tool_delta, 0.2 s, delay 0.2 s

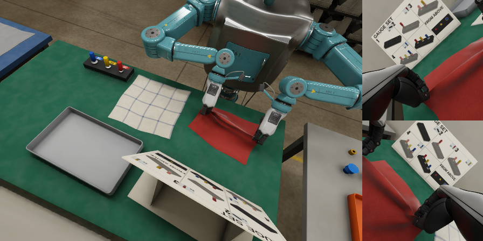R 167 625 453, -1 100 0, -43 -1 -90, 2, tips 15 30 124, 21 44 123, 5 49 124. L 357 624 346, 0 100 0, 43 0 90, 0, tips 16 -43 123, 21 -57 124, 4 -55 124. Base. Camera 686, 8 84 54, 100 -9 0

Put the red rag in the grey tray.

R500500494500500500498t501511497i499496498m500499499 L500500496500500500501t500496499i500503499m500500500 B500500500
